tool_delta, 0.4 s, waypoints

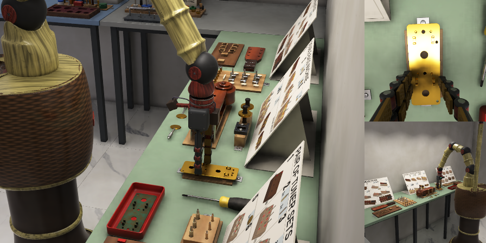R 49 738 1155, 0 100 0, -25 0 -97, 48. Camera 779, 0 47 88, 100 0 0

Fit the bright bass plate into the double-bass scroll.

R500500500500500500476
